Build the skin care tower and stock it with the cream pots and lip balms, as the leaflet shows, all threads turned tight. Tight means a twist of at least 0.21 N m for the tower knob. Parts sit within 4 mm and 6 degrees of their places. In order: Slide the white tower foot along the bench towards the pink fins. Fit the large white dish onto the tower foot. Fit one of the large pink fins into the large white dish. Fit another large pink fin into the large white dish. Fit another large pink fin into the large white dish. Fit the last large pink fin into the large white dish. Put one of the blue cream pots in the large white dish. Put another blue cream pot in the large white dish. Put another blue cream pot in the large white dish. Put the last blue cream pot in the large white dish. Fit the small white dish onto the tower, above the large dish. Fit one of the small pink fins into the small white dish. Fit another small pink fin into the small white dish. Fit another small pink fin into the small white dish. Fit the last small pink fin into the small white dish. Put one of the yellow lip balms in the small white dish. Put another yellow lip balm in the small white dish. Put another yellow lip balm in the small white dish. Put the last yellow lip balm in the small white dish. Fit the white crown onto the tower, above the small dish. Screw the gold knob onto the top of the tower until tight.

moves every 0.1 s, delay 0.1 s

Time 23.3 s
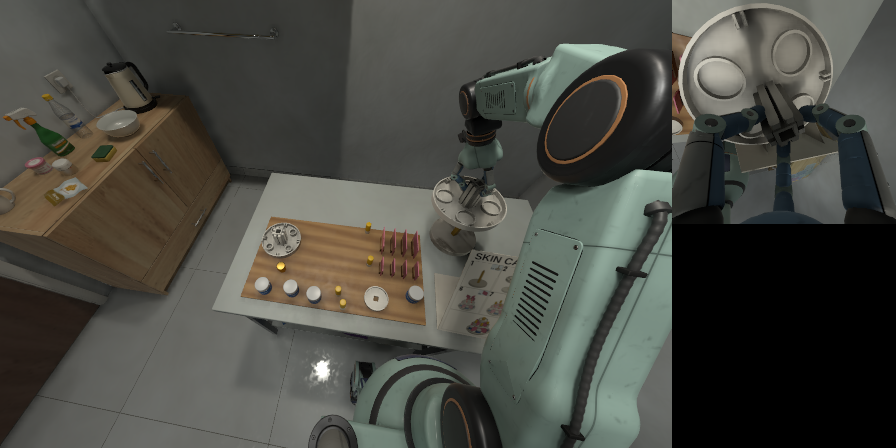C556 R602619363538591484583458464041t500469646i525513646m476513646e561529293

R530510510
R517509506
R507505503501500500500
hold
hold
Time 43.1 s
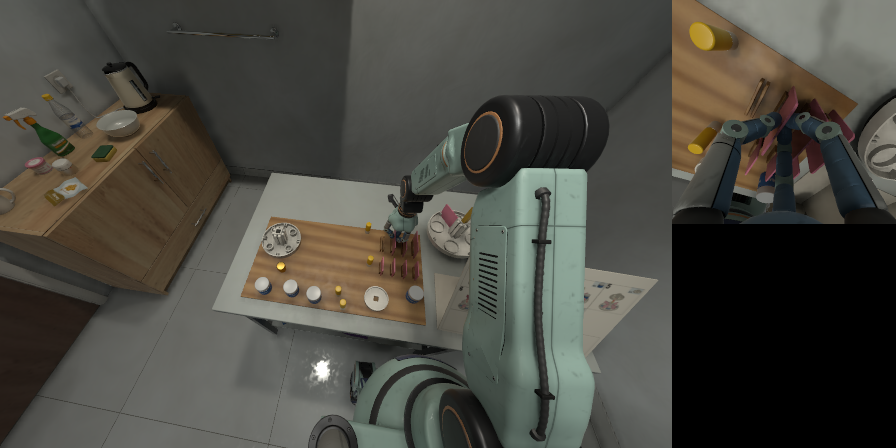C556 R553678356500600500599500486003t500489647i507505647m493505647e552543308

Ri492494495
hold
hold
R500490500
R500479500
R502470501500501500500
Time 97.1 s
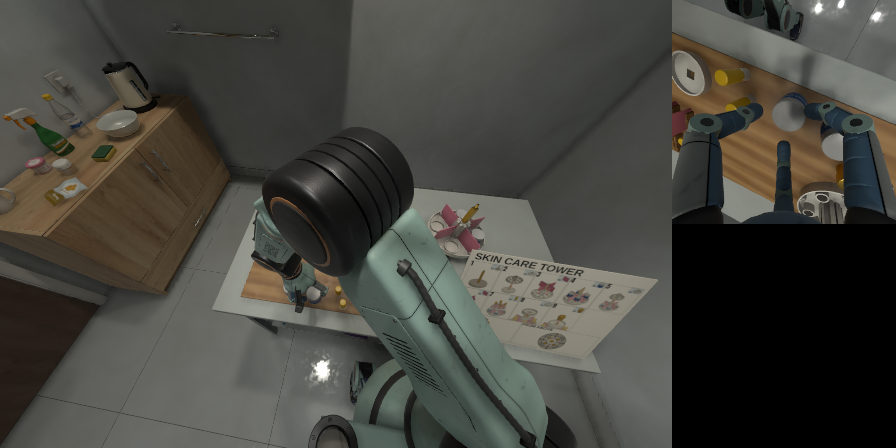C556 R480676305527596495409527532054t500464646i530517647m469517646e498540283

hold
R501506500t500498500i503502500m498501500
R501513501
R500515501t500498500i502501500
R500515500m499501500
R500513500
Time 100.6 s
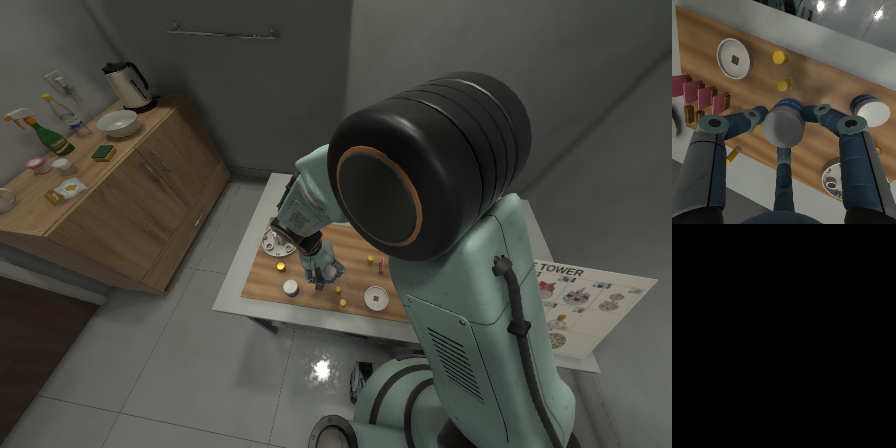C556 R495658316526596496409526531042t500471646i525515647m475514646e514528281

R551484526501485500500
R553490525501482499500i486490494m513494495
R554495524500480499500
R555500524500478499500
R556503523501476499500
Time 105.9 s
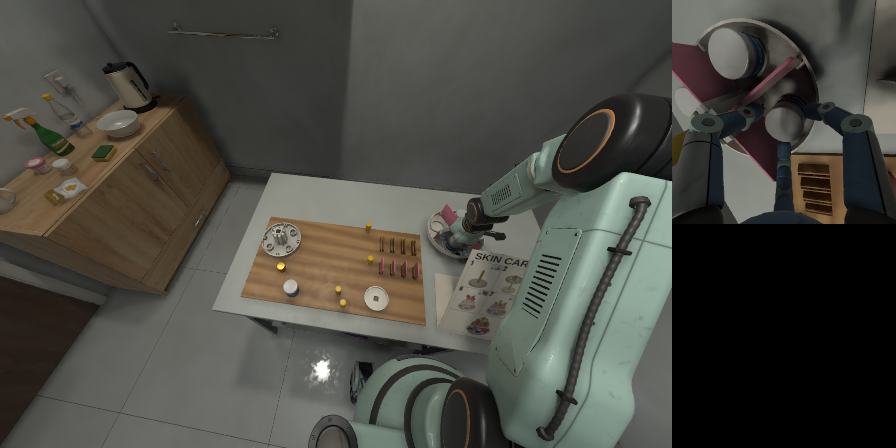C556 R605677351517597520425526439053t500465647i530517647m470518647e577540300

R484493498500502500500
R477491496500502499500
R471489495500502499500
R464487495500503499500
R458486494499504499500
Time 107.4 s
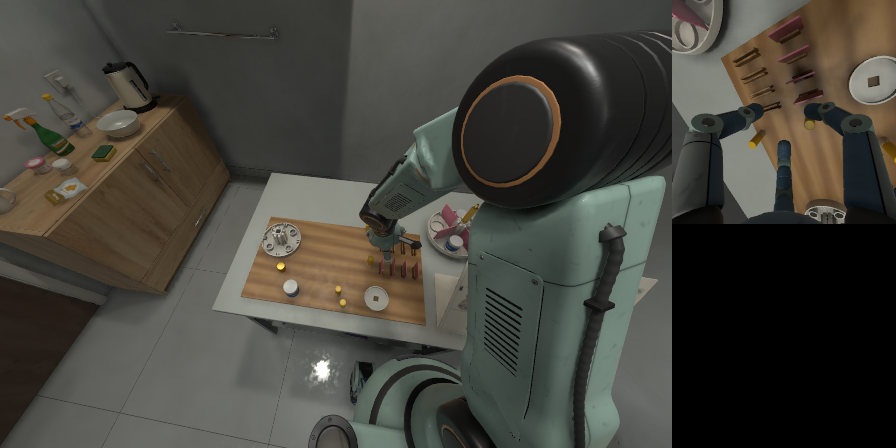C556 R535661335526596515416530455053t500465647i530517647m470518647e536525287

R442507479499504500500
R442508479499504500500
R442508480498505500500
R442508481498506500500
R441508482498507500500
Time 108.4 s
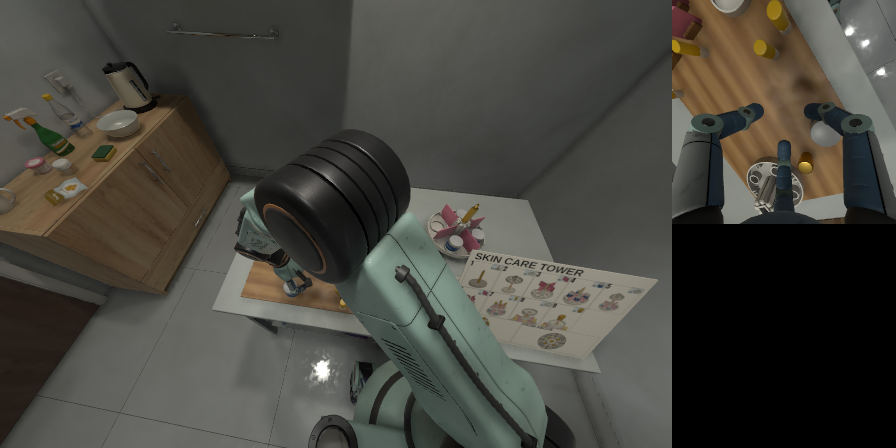C556 R472669314533594505409533474053t500465647i530517647m470518647e497540281

R470515492
R482511496500501501500
R492507498
hold
hold
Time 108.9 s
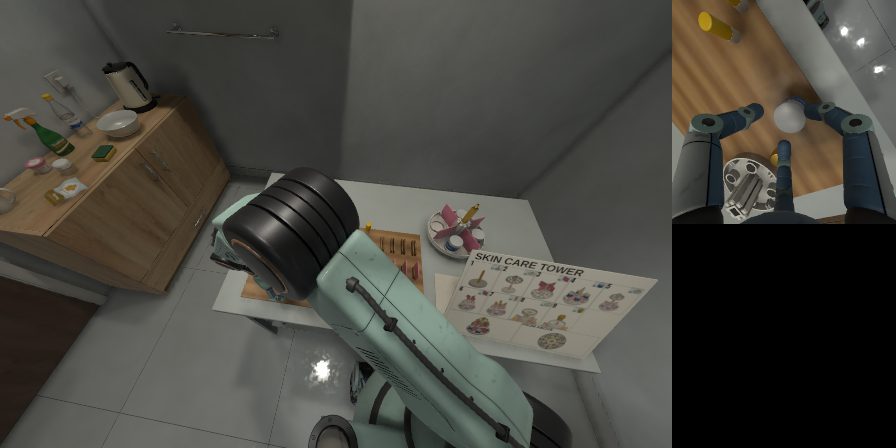C556 R460676311533594503408533477053t500465647i530517647m470518647e487550281

hold
hold
R500507500t500497500i503502500m497501500
R499514500
R499517500
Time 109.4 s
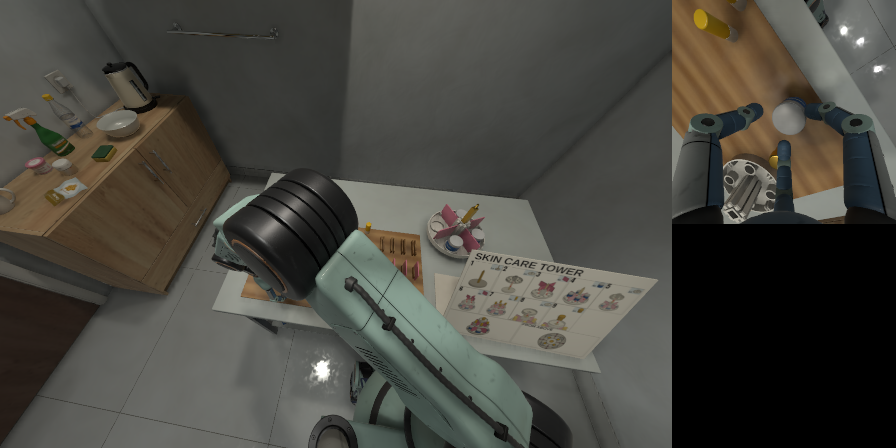C556 R460678311532595503408532477056t500464647i531518647m469518647e487550281

R500516500
R500513500
R500511500
R500506500
hold
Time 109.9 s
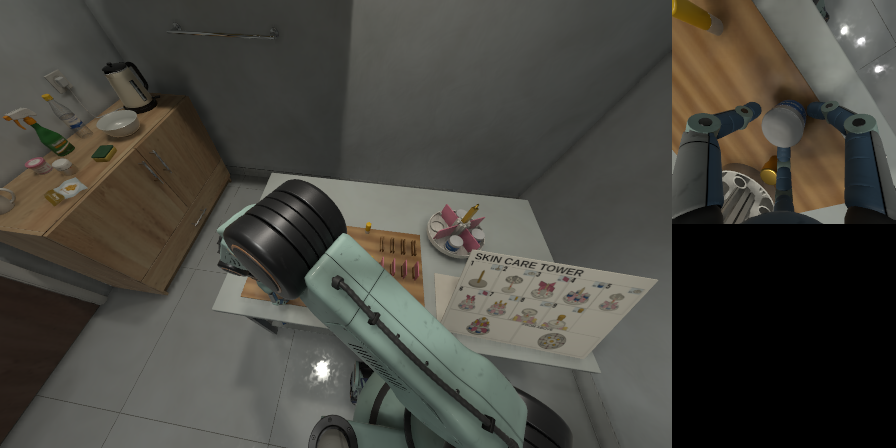C556 R460685311533594503408532477060t500462647i533519647m467519647e484556283

hold
Rt500505500i495497500m505497500
hold
Rt500505500m505497500
Rt500505500i495497500m505497500
Rt500505500i495497500m505497500
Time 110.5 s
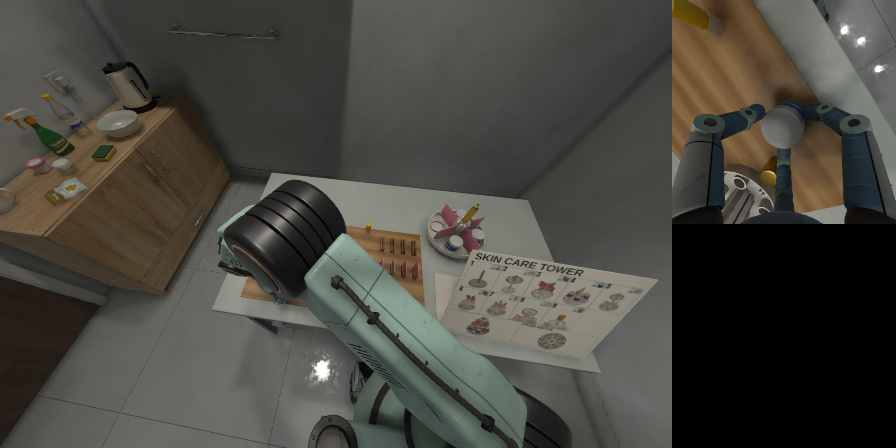C556 R460685311532595503408532477049t500468647i528517647m472516647e484556283

Rt500503500i495497500m505497500
Rt500503499i496498498m504498498
Rt500507497i491495496m509495496
Rt500511496i486492494m514492494
Rt500512496i485491494m515492494
Ri486491494
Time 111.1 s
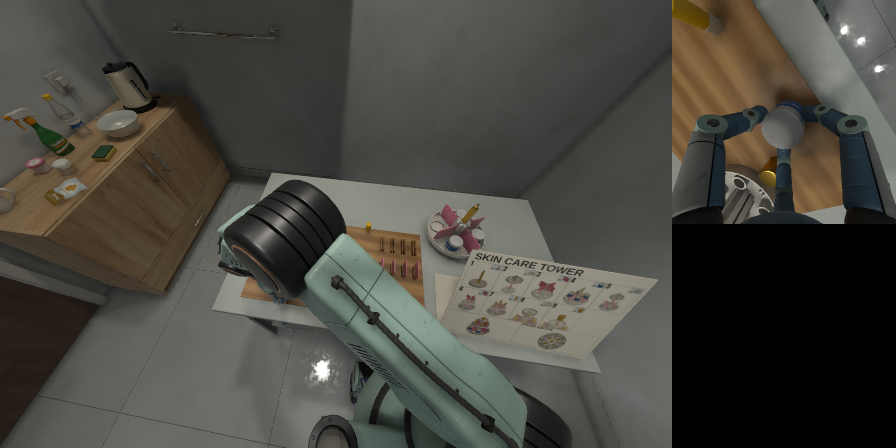C556 R460685311532595503408532477043t500471646i526515647m475514647e484556283

hold
hold
R500495500
R501491501
R503491502
R508493504
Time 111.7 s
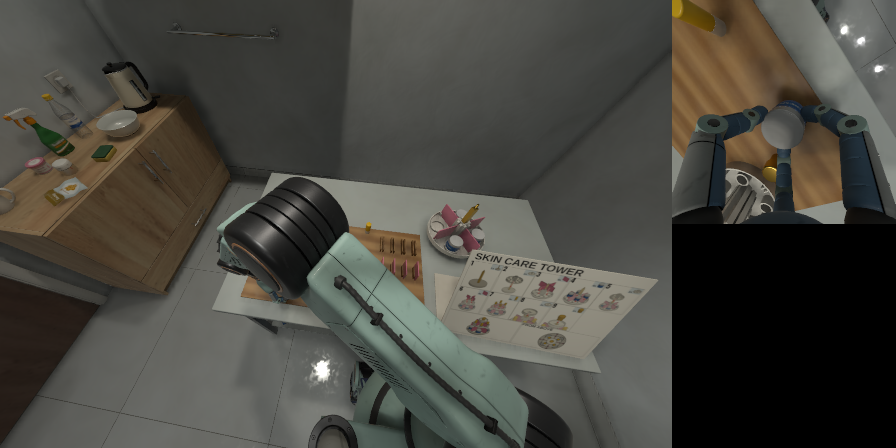C556 R460683311532595503408532477043t500471646i525515646m475515647e485555282

R517492508500501500500
R527489513
R538485519500502500500
R547482524
R550482525500502500500
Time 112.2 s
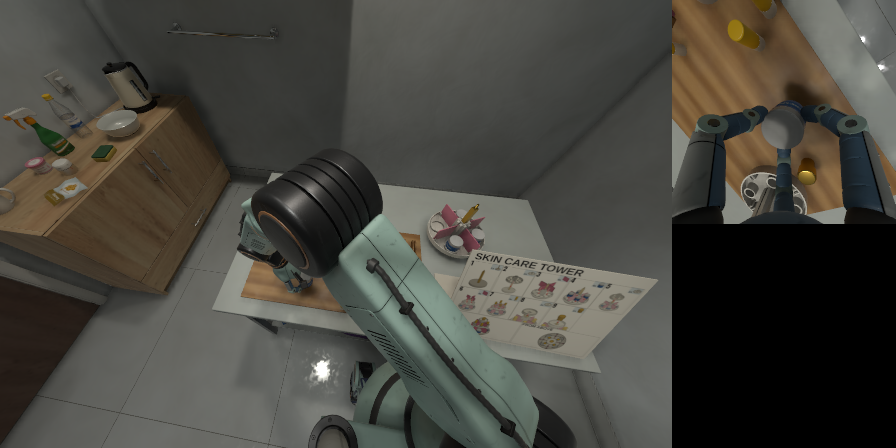C556 R475677318532595502408532479042t500471646i525515646m475515647e493548286

R551482525500502500500
R553483526500503499500
R553486526500503499500
R553488526500502499500
R553489526500503499500
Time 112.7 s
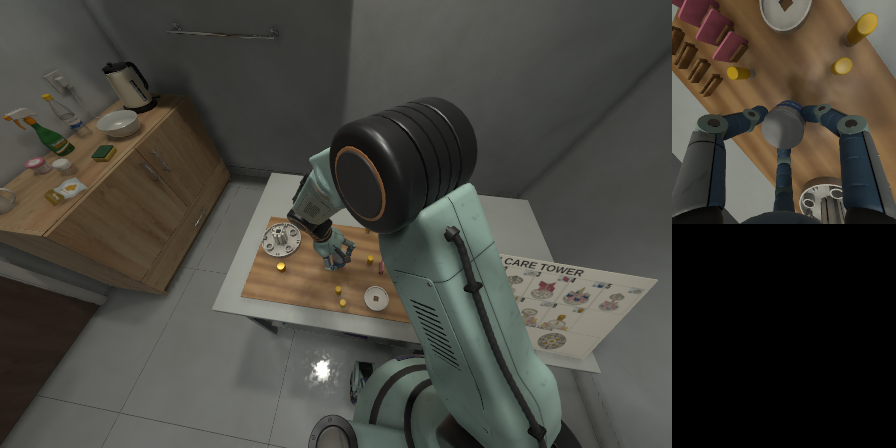C556 R503668332532595501407531483042t500471646i525515646m475515647e512538292

R554492525500503499500
R554495525500503499500
R554496526501503500500
R555498526501503500500
R554500525500504499500
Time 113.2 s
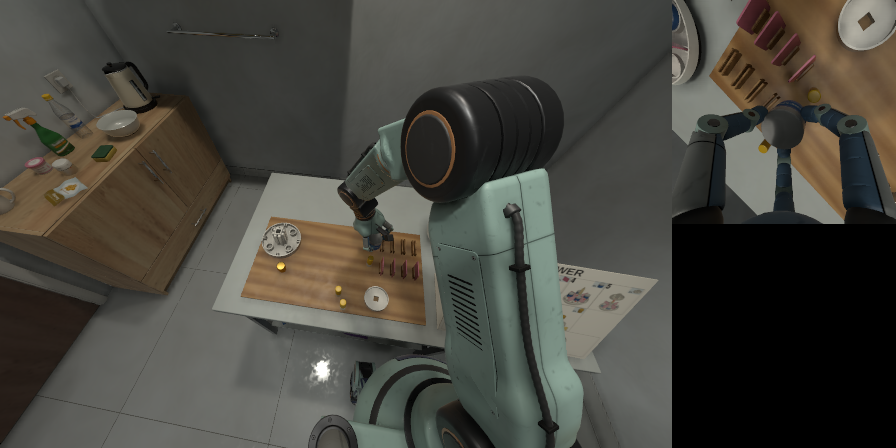C556 R533665346531595499406531488042t500471646i525515646m475515647e530535298

R554502526500504499500
R554503526501503499500
R554504525501503499500
R554505525501504500500
R555507525501504500500
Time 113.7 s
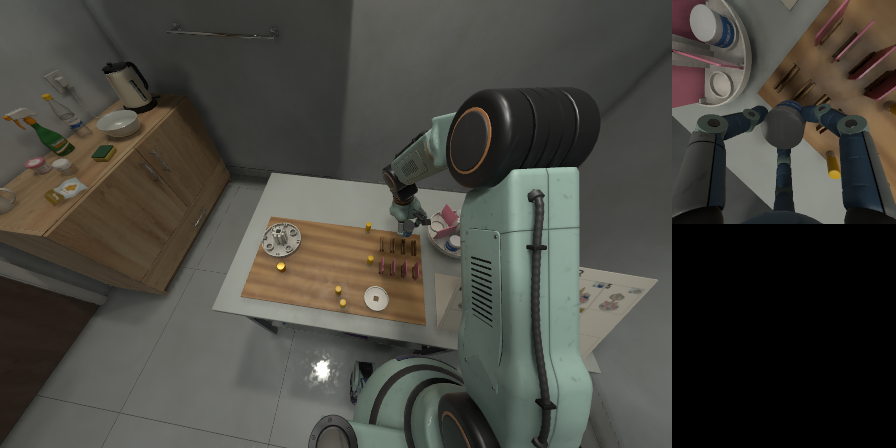C556 R563666360531595496405531495042t500471646i525515646m475515647e545540305

R555509524500504499500
R553510522500504499500
R548513519501504500500
R541514514501503500500
R530513509
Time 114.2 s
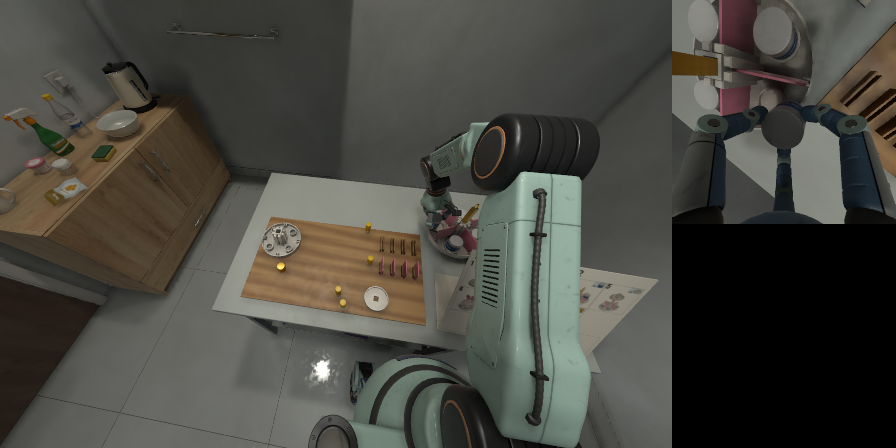C556 R592672372530595494405531503042t500471646i525515646m475515647e561552312

R518509504
R508505502501500499500
hold
hold
hold
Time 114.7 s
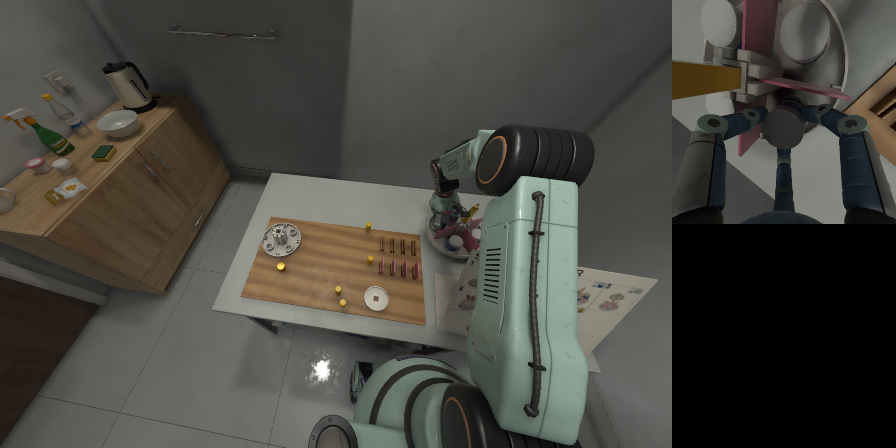C556 R599675373531595494405531503042t500471646i525515646m475515647e566557314

hold
R500501500
R500503500501500501500
R500505500
R500506500
R499507500
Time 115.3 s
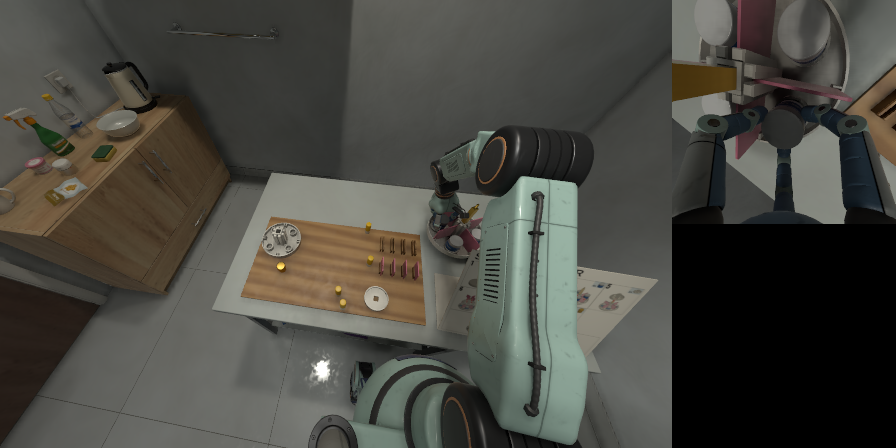C556 R598677373530595495405531504042t500471646i525515646m475515647e567557315

R499507500
R500506500
R500505500
R500504500
hold
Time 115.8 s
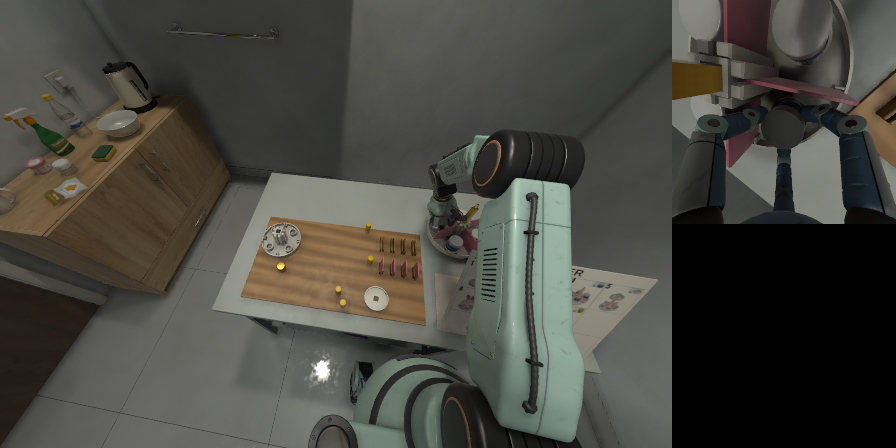C556 R598680373530595495405531504042t500471646i525515646m475514647e567560316

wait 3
Rt500505499i493496498m507496498
Rt500501500i499500500m501500500
Rt500498500i502501500m498501500
Rt500496500i503502500m496502500
Ri503502500
hold
Rt500499500m498501500
Rt500499500m499501500
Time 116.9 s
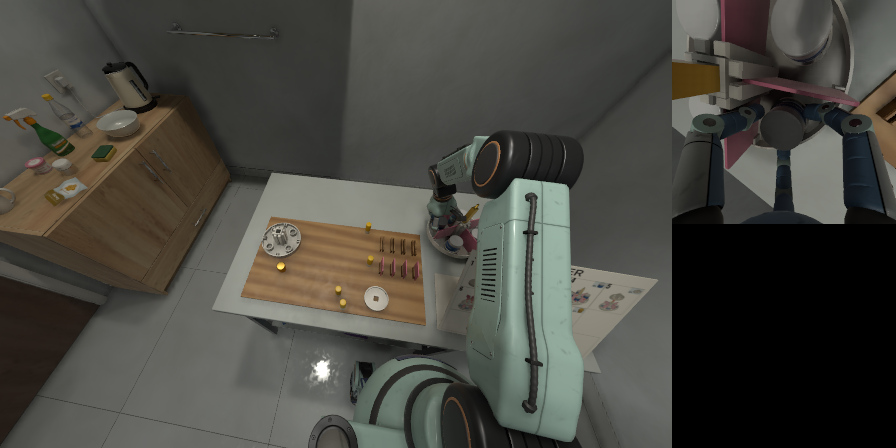C556 R598681373530595495405531504052t500466647i530517647m470517647e567560316

Ri501500500
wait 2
R500494500
R500490500
R499491500
R497494500499501500500
R489492499500503501500
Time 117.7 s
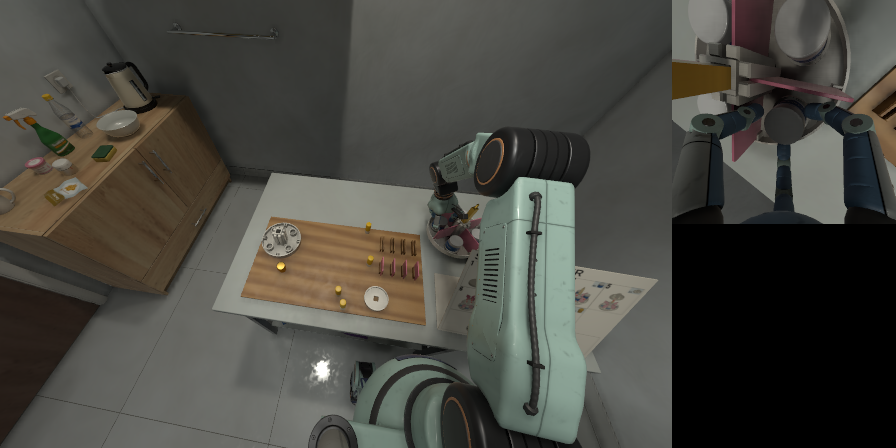C556 R598678374530595495405531504053t500465647i530517647m470517647e566558315

R480488498501505502500
R468482497501508503500
R458478497501511504500
R448477496501513505500
R443479495501513505500
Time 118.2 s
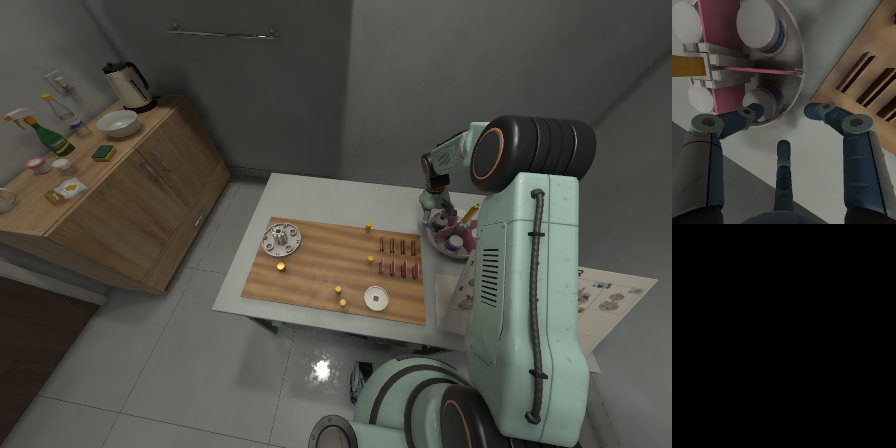C556 R584670372526596493405527516053t500465647i530517647m470517647e560551312

R439483494501512505500
R437488494501511505500
R437492494501510504500
R437494494501510504500
R436496493501509504500
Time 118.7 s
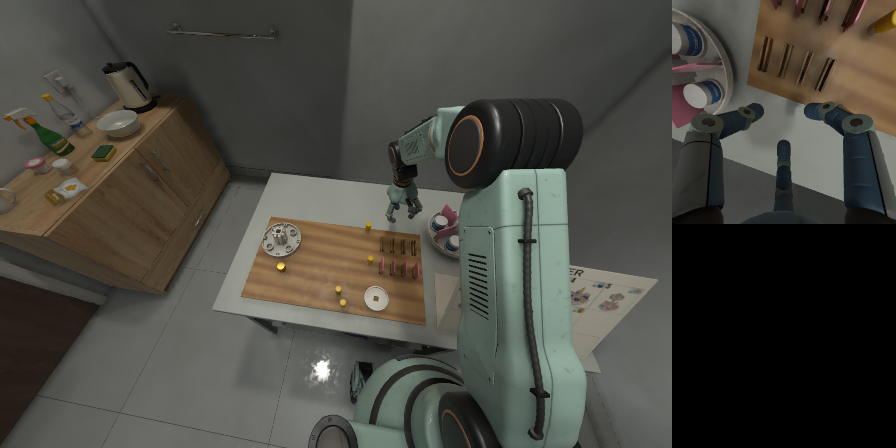C556 R552661369517598491409519537053t500465647i530517647m470517647e546544308

R437497493501508503500
R436498493502508503500
R437500493502508503500
R437500493501507503500
R437501493501507503500
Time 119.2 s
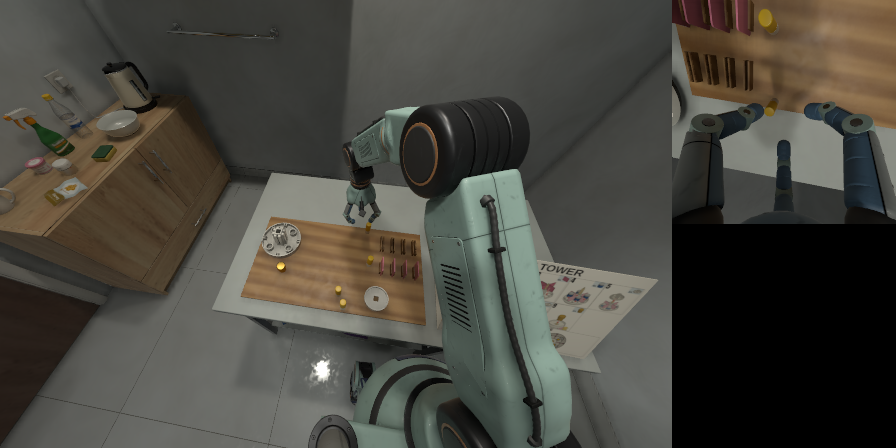C556 R517660365511599493415513552053t500465647i530517647m470517647e531544305

R436501494502508503500
R438502495503508503500
R438504495503509503500
R437505495502510503500
R438509497503510503500
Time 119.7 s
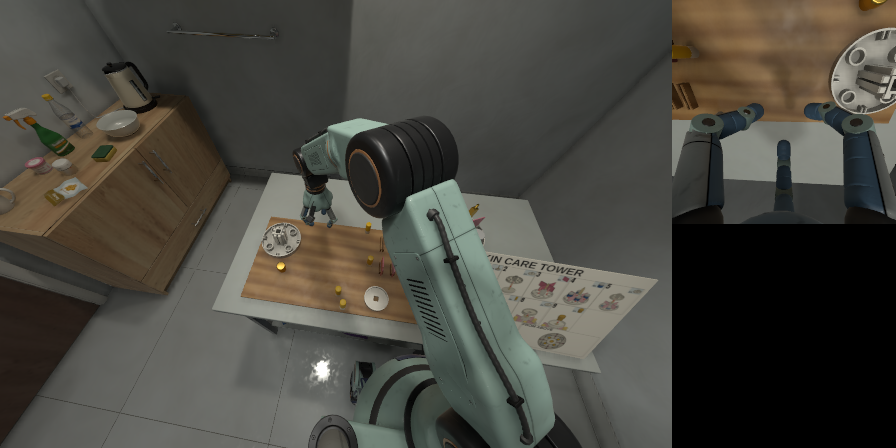C556 R482661362506600495424507565053t500465647i530517647m470517647e514549303

R440513499504510503500
R444516498503509503500
R452517498502508503500
R467515498502505502500
R480512498
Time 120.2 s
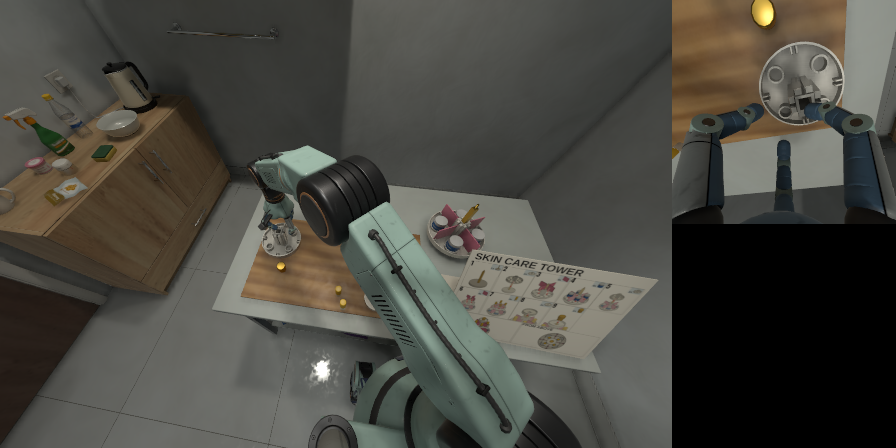C556 R451668361501600499437501577053t500465647i530517647m470517647e499564302

R491506499
R498502500
hold
hold
hold
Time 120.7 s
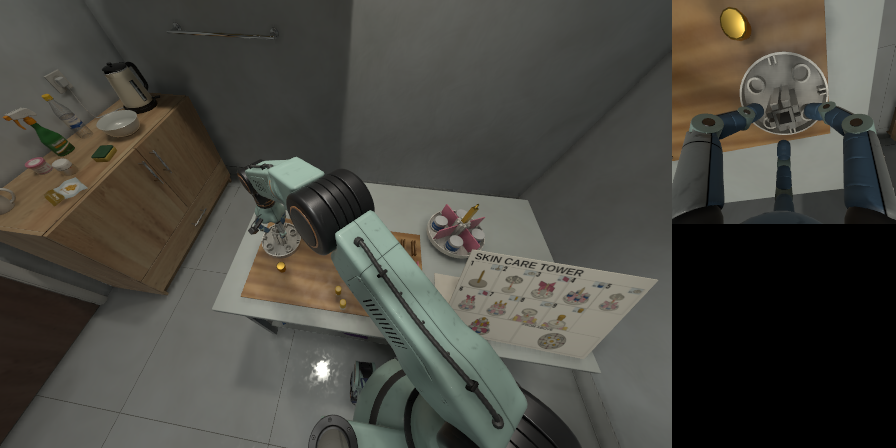C556 R445671360500600501438500578053t500465647i530517647m470517647e495568301

R500507501t500495500i504503500m495503500
R500514501
R500516501
R500513500
R500508499
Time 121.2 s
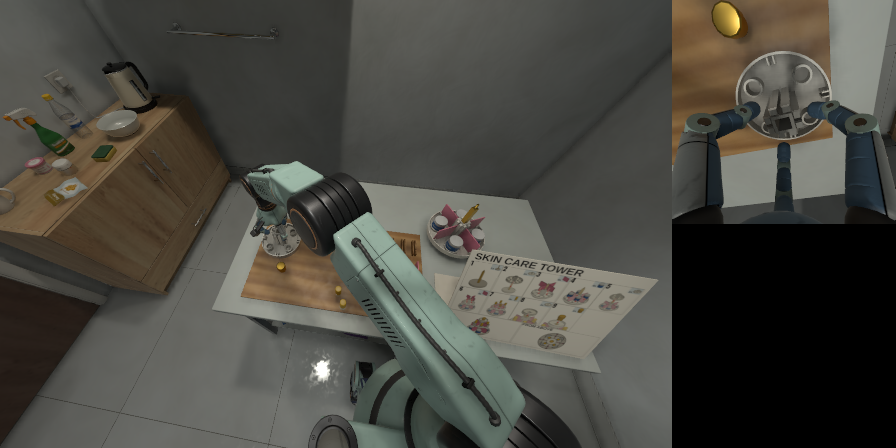C556 R445675360500600501438500578063t500461647i534520647m466520647e495571302

R500502500
hold
hold
Rt500505500i496497500m505497500
hold
Rt500505500i496497500
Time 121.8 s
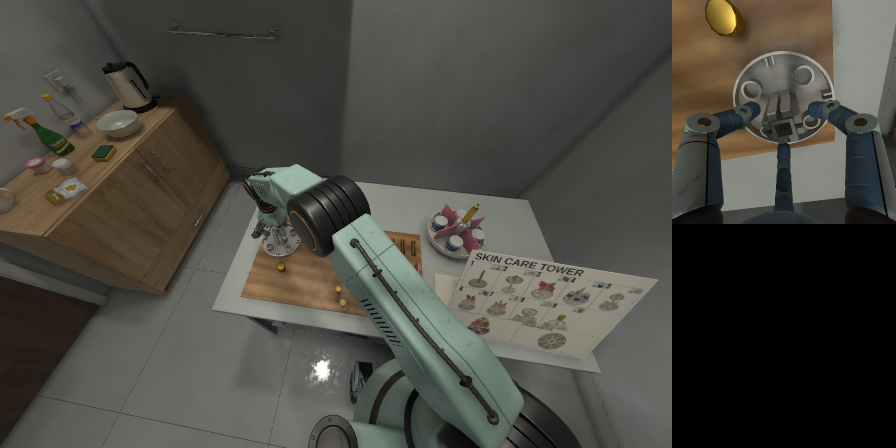C556 R445678360500600501438500578059t500463647i533519647m467519647e494572303

Rt500505500i496498500m505497500
Rt500505500i495498500m505497500
Rt500505500i495498500m505497500
Rt500505500i496497500m505497500
Rt500505500i496497500m505497500
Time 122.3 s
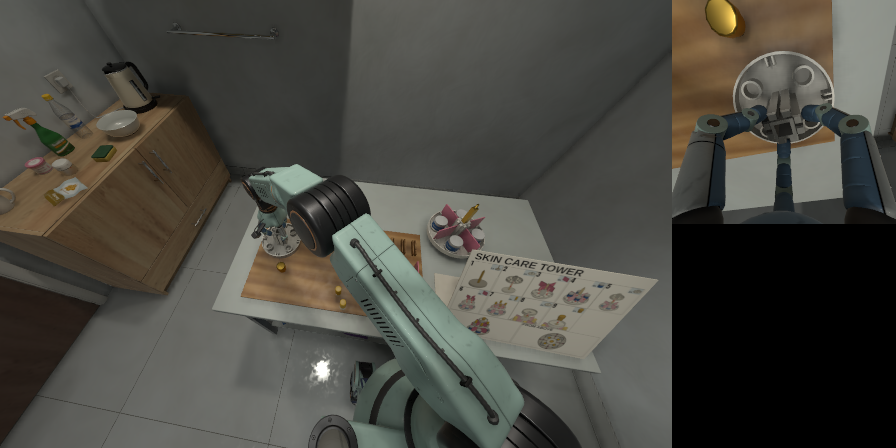C556 R445677360500600501438500578044t500470647i526516647m474515647e494572303

Rt500501500i499499500m501499500
Rt500507497i491495496m509495496
Rt500514494i483490492m517490491
Rt500519492i478487489m523487488
Rt500516493i481489491m519489490
Rt500517493i479488490m521487489
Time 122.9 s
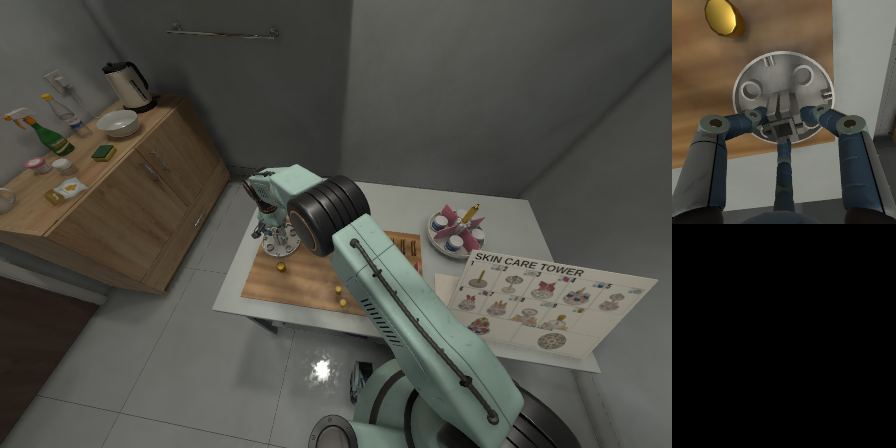C556 R445678360500600501438500578038t500473646i524514646m477514646e494573303

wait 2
R500493500
R500487500
R503487500
R508491499
R518490500500499500500
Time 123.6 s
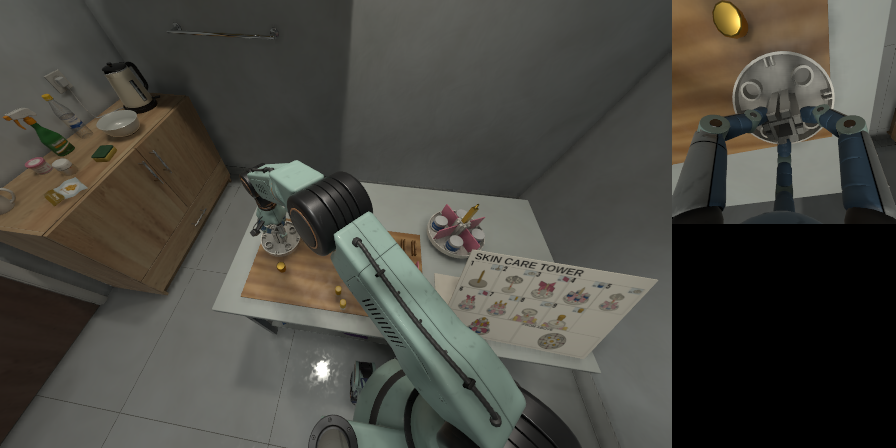C556 R446674360500600501438499578038t500473646i524514646m477514646e495570302

R530488499500498500500
R541484499500498500500
R547482499500498500500
R550481499499497500500
R552482499499497499500m520486490
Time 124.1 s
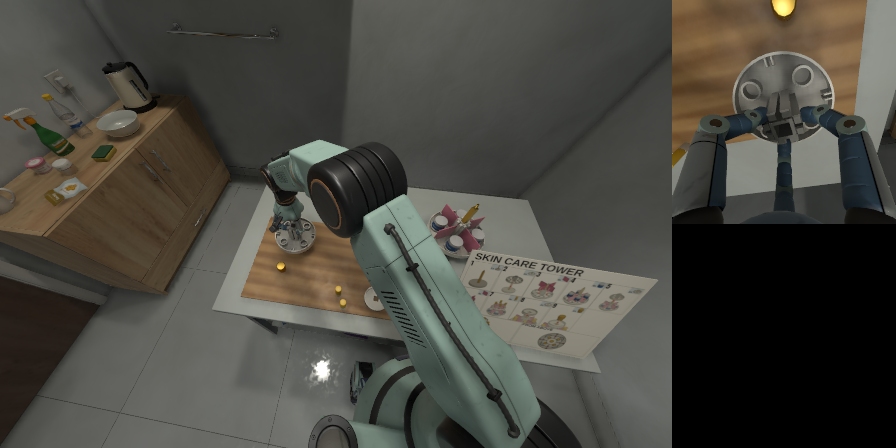C556 R463667360499600501435499576038t500473646i524514646m477514646e505555301

R551482499500497499500
R551482500500497499500
R551482499499497499500
R551482499499498499500
R551482500500498500500
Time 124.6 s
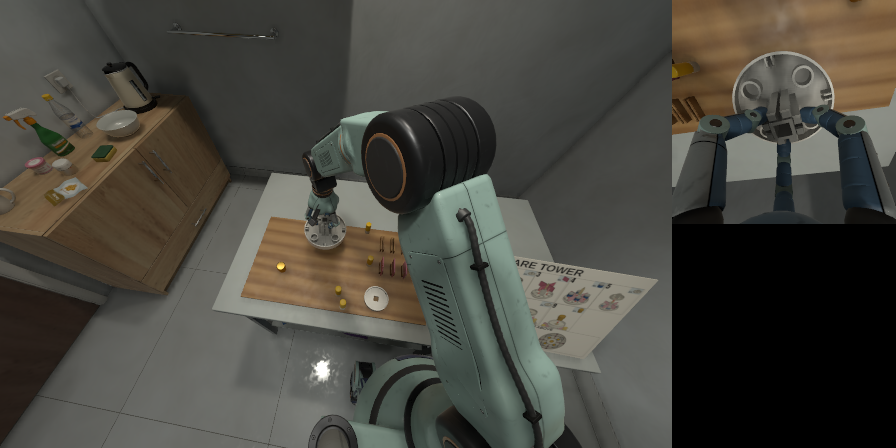C556 R491657359500600501431499572038t500473646i523514646m477513646e522540299

R552481500500497500500
R552481500499497499500
R550481500499497499500
R550481501500497499500
R550481502500497499500
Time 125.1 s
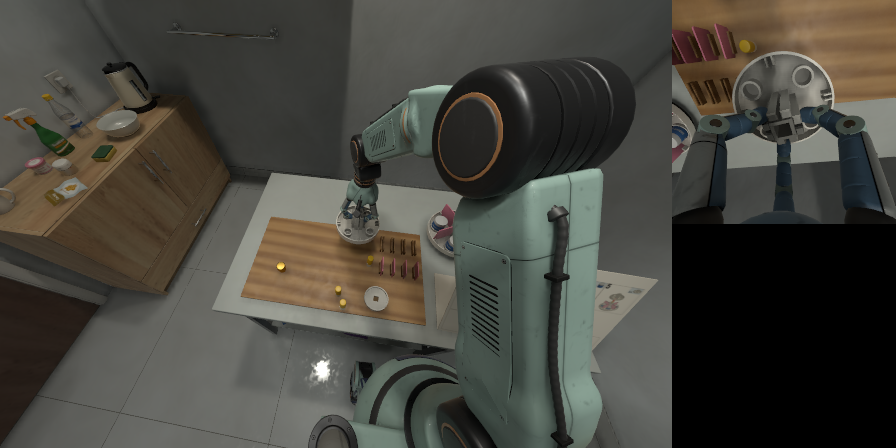C556 R520647359499600500427499569038t500473646i523514646m477513646e537530294

R549480502499497499500
R549478503500497499500
R549477506500497499500
R548476507500496500500
R548477508500495500500
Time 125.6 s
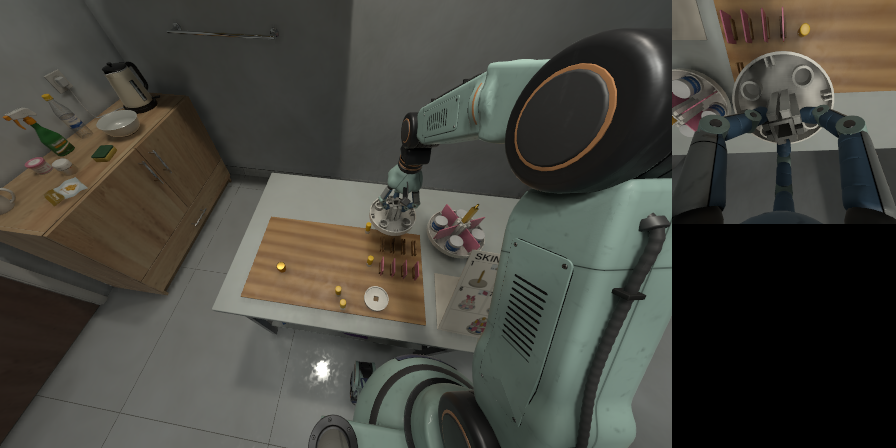C556 R547636361500600500423500564038t500473646i523514646m477513646e550524289

R549479507500495499500
R550482505500495499500
R551485503500494499500
R553489501500494499500
R554492499499494499500
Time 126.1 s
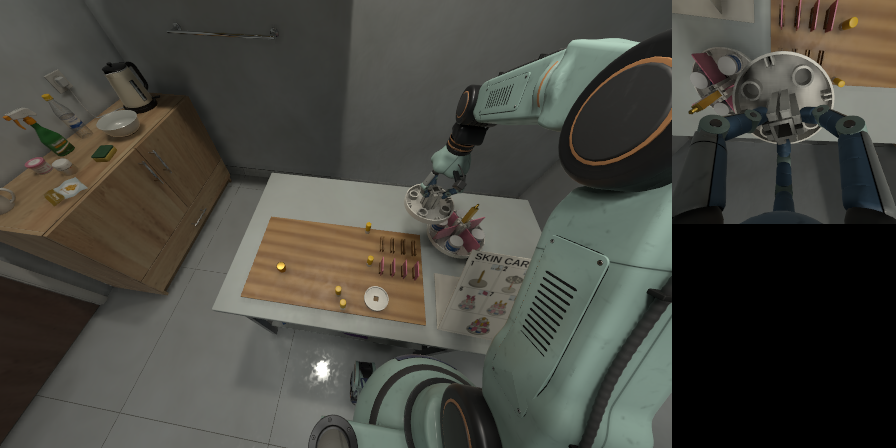C556 R574625364500600500417500556038t500473646i523514646m477513646e560524287

R553494499500494499500
R553497501500494499500
R551502502500495500500
R545507504500496500500
R534509505
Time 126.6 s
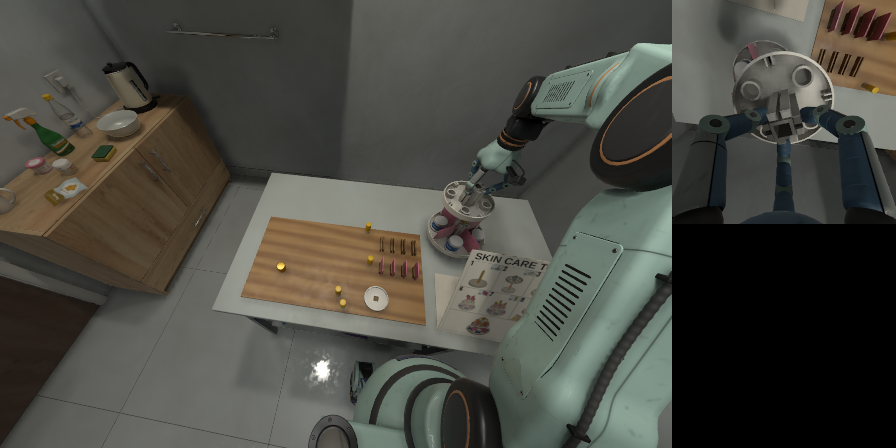C556 R603623364500600500412500547038t500473646i523514646m477513646e572529290

R520508504
R509504502
Ri481487490
hold
hold
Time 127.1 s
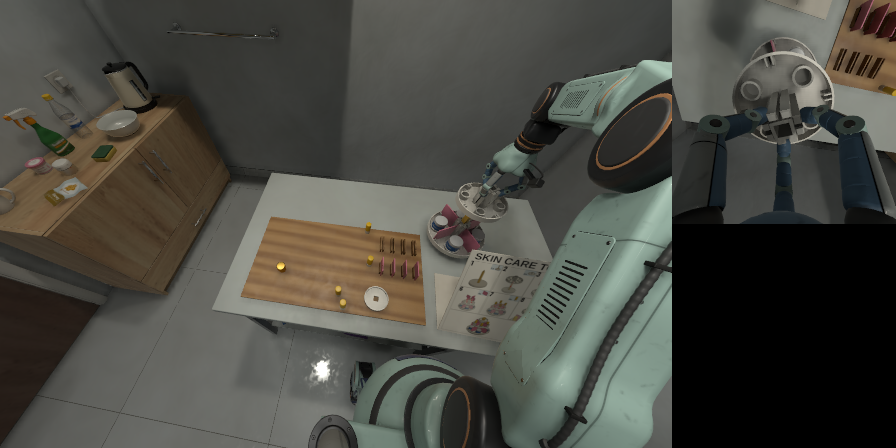C556 R614626366500600499411500545038t500473646i523514646m477513646e578533293

hold
R500501501500499499500
R500503501
R499506500500499500500
R499508499
R500510499
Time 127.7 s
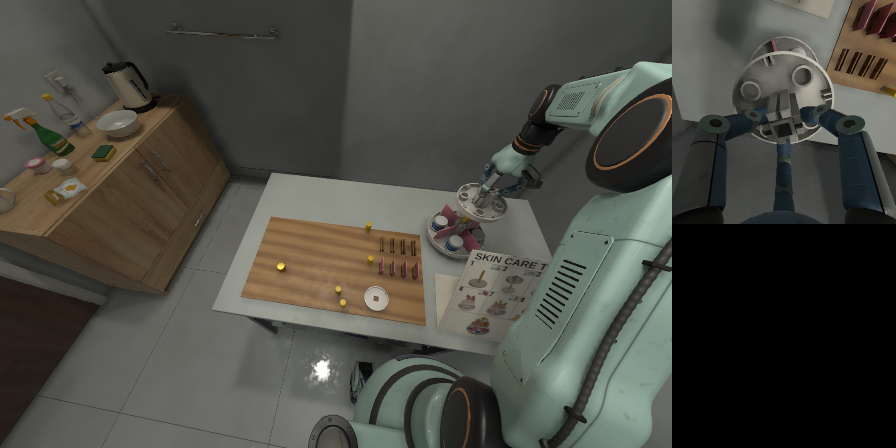C556 R613628366501600500410501544038t500473646i523514646m477513646e578534294

R500510500
R500510500
R500511500
R500515500
R500520500
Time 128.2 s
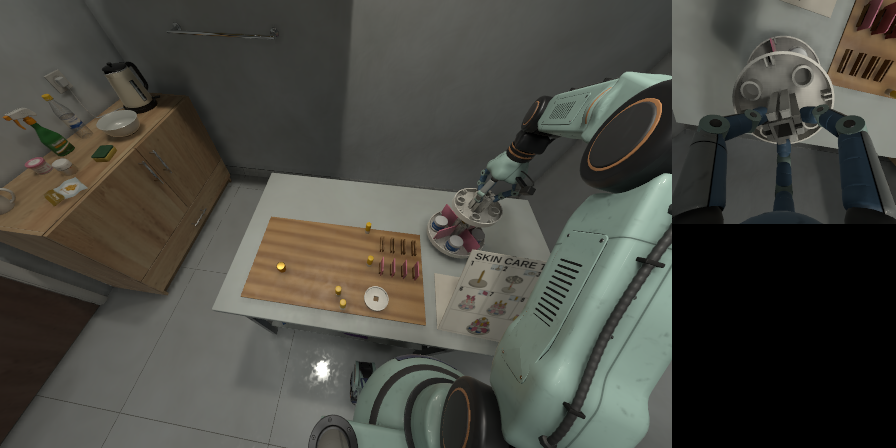C556 R613634366501600499410501544038t500473646i523514646m477513646e578535295

R500524500
R500526500
R500525500
R500522500501500500500
R500517500
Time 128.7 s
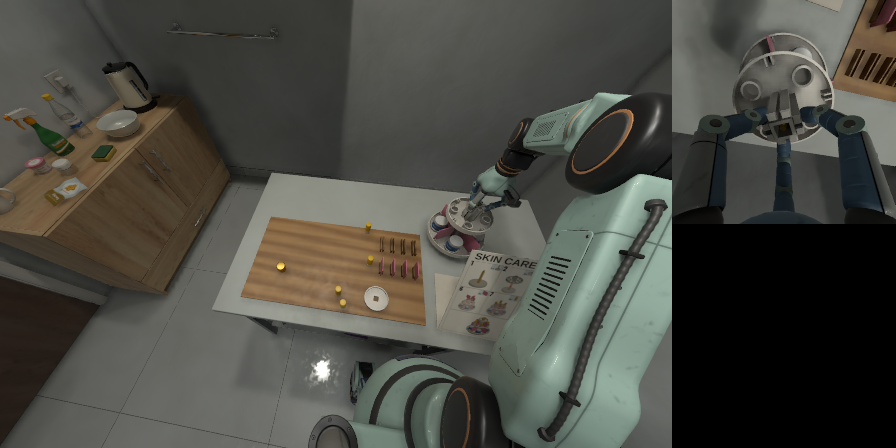C556 R613647366501600499410501544038t500473646i523514646m477513646e580540299

R500511500
hold
R500501500
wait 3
Rt500509497i490493496m511493496
Rt500499500i499500500m501500500
Rt500498500i502501500m498501500
Rt500496500i503502500m497502500
